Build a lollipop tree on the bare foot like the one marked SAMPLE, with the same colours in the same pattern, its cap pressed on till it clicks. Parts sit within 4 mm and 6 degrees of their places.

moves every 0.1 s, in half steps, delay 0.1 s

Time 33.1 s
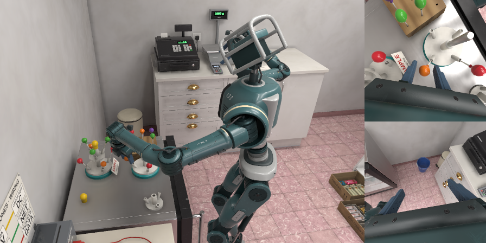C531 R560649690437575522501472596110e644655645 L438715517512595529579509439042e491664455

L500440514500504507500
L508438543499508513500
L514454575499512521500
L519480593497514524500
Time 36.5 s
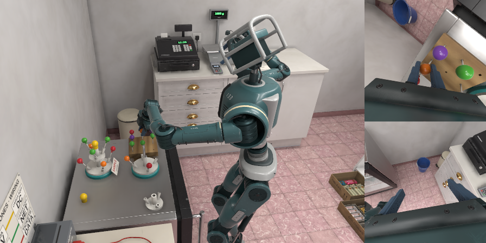C531 R560649690437575522501472596110e644655645 L446718579469591526543538418024e485664493

hold
L500496500
L500476500
L500454500
L501444498
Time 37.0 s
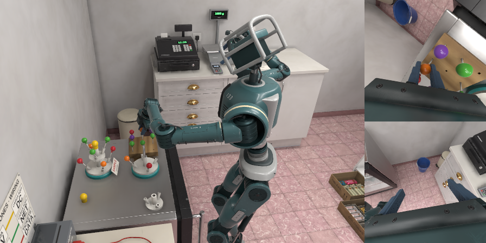C531 R560649690437575522501472596110e644655645 L446715579469591526543538418024e485664493

L500450500
L500470500
hold
hold
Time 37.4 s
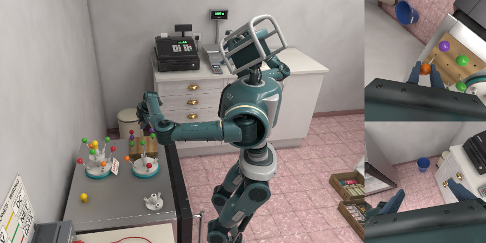C531 R560649690437575522501472596110e644655645 L446707579469591526543538418024e484659493

hold
L505500492499506502500
L515498481495514504500
L523498467491524506500
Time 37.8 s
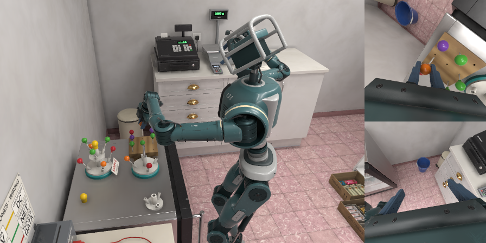C531 R560649690437575522501472596110e644655645 L447707578469591526541538417024e484659492

L528496459489530507500
L532496454487534509500
L533494452487534509500
L533496452486534508500
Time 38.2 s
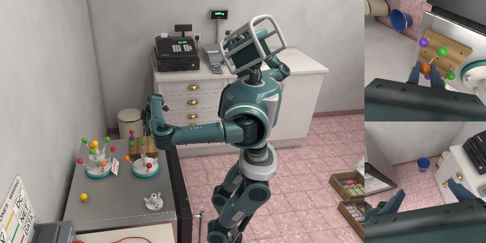C531 R560649690437575522501472596110e644655645 L453706570469591526519533407024e484657483

L534496453486534508500
L533496455486534508500
L532496454487534506500
L533496452487536506500
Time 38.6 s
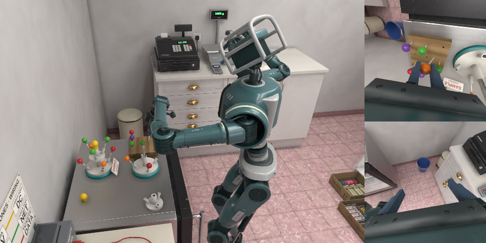C531 R560649690437575522501472596110e644655645 L460705560470592524494524403024e484655473

L533498452487536509500
L533496452487534509500
L533496452486534508500
L533496452486534508500
